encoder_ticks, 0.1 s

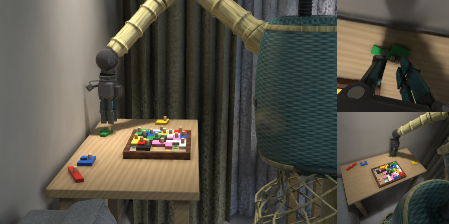R joints 134 25 24 104 -50 -48 47, 743 -219 64, 0 0 -100, -13 -99 0, 28. Torso joints 498. Camera 406 1597 502, 5 -97 -22, -100 -5 0
3570,2335,2324,3233,1478,1505,2581,28,498

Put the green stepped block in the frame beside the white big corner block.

3568,2333,2323,3233,1477,1508,2582,28,498
